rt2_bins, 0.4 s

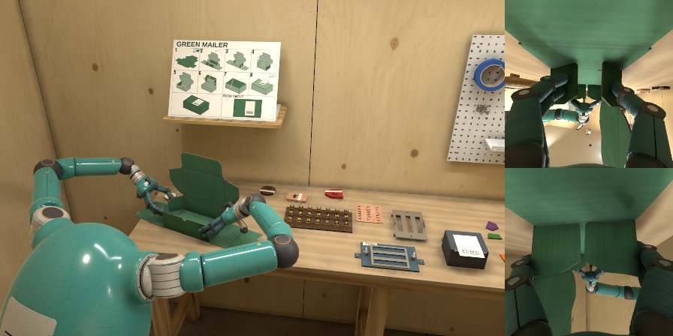R 550 -67 869, 3 79 -61, -100 2 -3, 126, tips 0 -85 139, 12 68 146, -12 71 146. L 560 170 865, 0 -82 -58, 100 -1 1, 68, tips 0 43 147, 12 -38 147, -12 -45 148. Base. Camera -609 -904 1863, 76 44 -47, 49 -87 -2

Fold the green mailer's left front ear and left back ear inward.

0 128 129 128 128 128 128 7 128 128 128 128 128 128 128 128 128 128 113 128 135 129 128 141 128 126 127 128 132 128 128 132 127 128 128 128
